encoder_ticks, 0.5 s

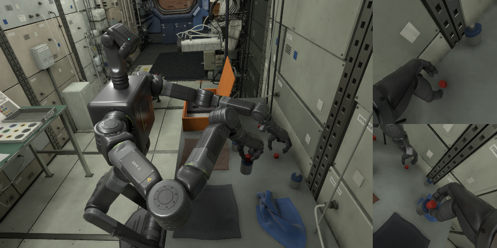R joints 81 49 -69 116 -119 81 -130, 484 -163 232, 0 0 -100, 97 24 0, 14, tips 15 32 124, 24 64 126, 6 58 125, -10 43 56, -22 42 51. L joints 67 13 -63 50 46 -55 21, 681 90 57, 0 1 -100, -97 26 0, 47, tips 15 -16 124, 24 -78 125, 6 -77 125, -10 -40 66, -21 -40 60. Torso joints 320. Base. Camera 341 -786 797, -10 83 -55, 99 7 -7
2972,2607,1264,3363,697,2967,568,14,15,32,124,24,64,126,6,58,125,-10,43,56,-22,42,51,2815,2191,1334,2619,2572,1417,2283,47,15,-16,124,24,-78,125,6,-77,125,-10,-40,66,-21,-40,60,320,0,0,2048

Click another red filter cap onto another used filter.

2972,2607,1264,3363,697,2968,568,0,18,50,118,21,46,119,6,57,124,-10,42,56,-21,41,52,2808,2185,1333,2605,2569,1431,2278,47,15,-15,125,24,-78,125,6,-77,125,-10,-40,66,-21,-39,59,320,0,0,2048
